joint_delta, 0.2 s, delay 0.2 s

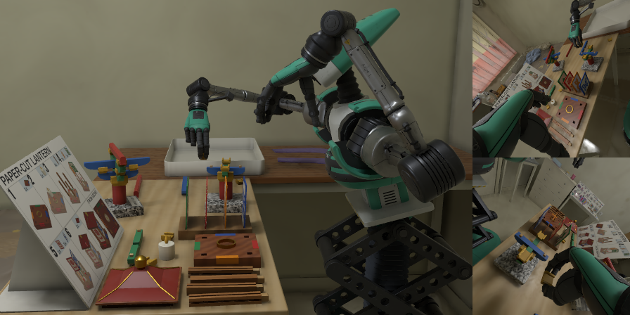R joints 111 51 -83 94 123 -77 -50, 526 -123 155, 0 0 -100, -6 100 0, 21, tips 15 28 124, 24 64 126, 6 65 125, -10 41 57, -22 41 52. L joints 132 103 -56 119 123 -106 1, 298 369 335, 0 -1 -100, -86 50 0, 96, tips 15 12 123, 21 -106 124, 4 -106 125, -13 -107 122, -28 -104 102. Torso joints 136. Base. Camera 392 1473 498, 2 -98 -22, -100 -2 0

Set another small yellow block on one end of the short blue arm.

R539464480573473569642485t502515496i499493498m499494498r500500500l500501499 L501498502499501499502500 B500500500
